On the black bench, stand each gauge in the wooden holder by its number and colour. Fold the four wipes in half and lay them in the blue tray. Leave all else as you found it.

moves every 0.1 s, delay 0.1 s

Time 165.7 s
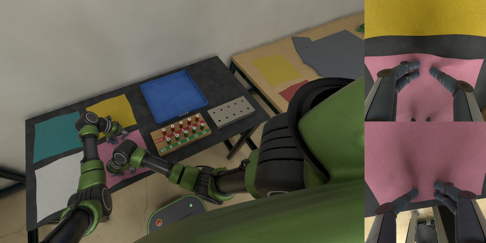C560 R430711301503600501593497535029t500478645i512525647m488524647e525652275 L413711346497600499593503536015t500515642i512482645m488483645e429644260

Rt500514495i500486496m500487496 Lt500510504i500494502m500494502
R500502499t500514495i500487496m500487496 Lt500510504i500492503m500492503
Rt500507498i500493499m500492499 Lt500508503i500493502m500494502
Rt500500502i500499501m500498501 Lt500508502m500495501
Rt500496503i500502502m500501502 Lt500508502i500495501
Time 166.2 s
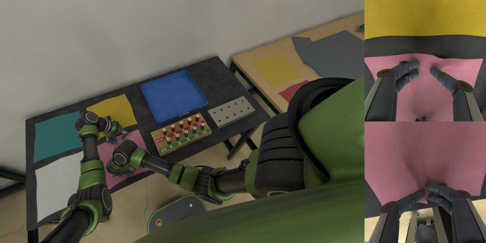C560 R430712301503600501593497535003t500492640i512512643m488512644e525652275 L413711346497600499593503536022t500518644i512479646m488480647e429644260

Rt500497502i500501501 L501499500t500509502i500496501m500496501
Rt500500501i500500501m500500501
L501500500t500508502m500499500
Ri500499500 Lt500506502i500501500m500502500
Rt500501500m500499500 Li500503499m500502499
Rt500502500i500498500m500498500 Lt500501500m500502499
L502502499t500493498i500507498m500506498
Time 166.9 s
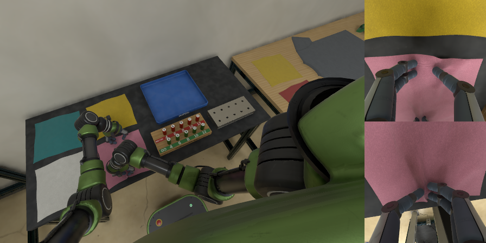C560 R430711301503600501593497535005t500489643i512512645m488512645e525652275 L413711346497600499593503536029t500523646i512476647m488477647e429644260

R501502500t500504499i500496499m500496499 Lt500487495i500510497m500510497
Rt500506498i500495499m500495499 L501502499t500479492i500515495m500516495
Rt500504498i500496499 Lt500478490i500517494m500517494
Rt500501500i500499500m500497500 Lt500488496i500510497m500510497
Lt500500502i500502501m500502501
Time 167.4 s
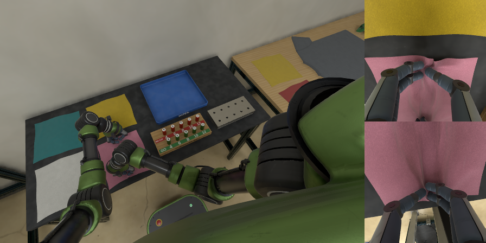C560 R430711301503600501593497535000t500494642i512508644m488510645e525652275 L413711345497600499593503536000t500504638i512492642m488492642e429644260

Lt500507505i500496503m500497503
Rt500502500i500499500m500496499
Rt500505498i500496499m500494498 Lt500505504i500497502m500497502
Rt500508496i500493498m500491497 Lt500501501i500500501m500500501
Rt500508496i500492497m500491497 Lt500495498i500504499m500504499
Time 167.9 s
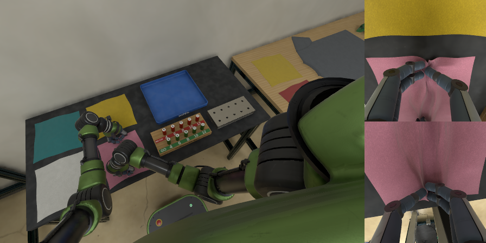C560 R430711301503600501593496535000t500495642i512508645m488510645e525652275 L413711346497600499593503536000t500508642i512491644m488491645e429644260

Lt500494497i500506498m500506498
Rt500515491i500486494m500486494 Lt500489495i500509496m500509496
Rt500520487i500482491m500482491 Li500509496m500509496
Lt500483490i500515493m500515493
Lt500482489i500517492m500516492
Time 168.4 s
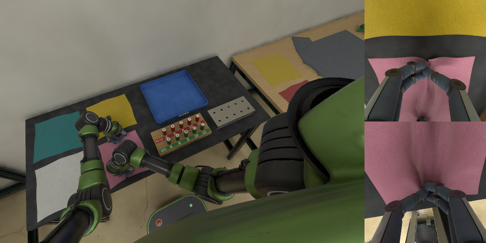C560 R430712301503600501594497535000t500496641i512507644m488506644e525652275 L413711346497600499593503536000t500503641i512494644m488494644e429644260

Rt500519488 Lt500482489m500516492
hold
Li500514493m500515492
hold
hold
hold
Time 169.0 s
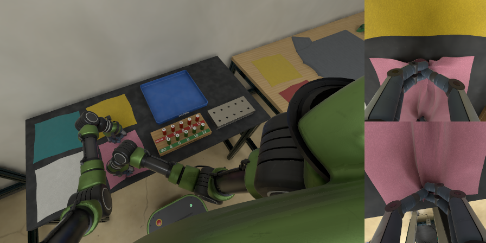C560 R430712301503600501593497535000t500497641i512507644m488506644e525652275 L413711346497600499593503536000t500501640i512497643m488497643e429644260

hold
R501498499 L500499499
R501496499 L500496499
R501493499 L500493499
R500490499 L501490499t500484490i500515492
R501487499 L501487499
R501484499 L501485499m500515493
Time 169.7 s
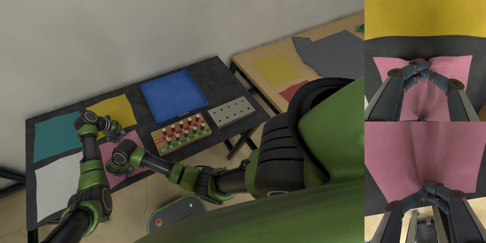C560 R430709301503600501593497535000t500497641i512507644m488506644e526652275 L413709345497600499593503536000t500500639i512498643m488497643e430645259

R501483499 L501483500
R501484499 L501484500
R501489500 L501488500t500484490m500515492
hold
L501497499
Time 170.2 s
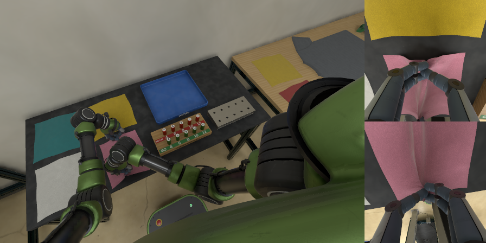C560 R430703301503600501593497535000t500497641i512507644m488506644e525652275 L413703346497600499593503536000t500500639i512498643m488498643e430645259

R500499499
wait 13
Rm500484492
hold
hold
hold
hold
hold
hold
hold
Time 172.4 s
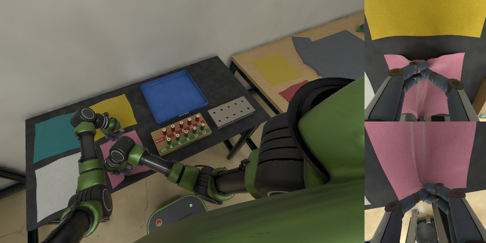C560 R430703301503600501593497535000t500497641i512507644m488505644e525652275 L413703345497600499593503536000t500500639i512498643m488498643e430645259

hold
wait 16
R501499499
R501495499 L501495499
R501489499 L501490499
R501482500 L501482499
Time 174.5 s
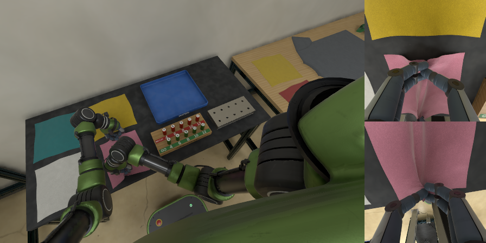C560 R430703301503600501593497535000t500497641i512507644m488505644e525652275 L413702345497600499593503536000t500500639i512498643m488498643e430645259

R501476500 L501477500
R501474500 L500473500
R501473499 L501472500
R501476499 L501472499
R501483499 L501474499
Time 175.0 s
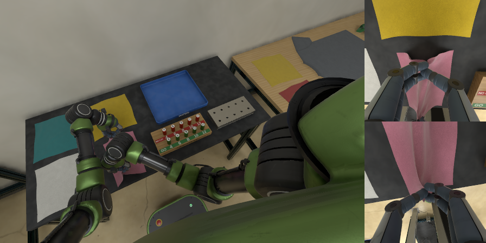C560 R430694301503600501594497535000t500497641i512507644m488505644e524652276 L413693345497600499593503536000t500500639i512498643m488498643e430645259

L501481499
hold
hold
hold
hold
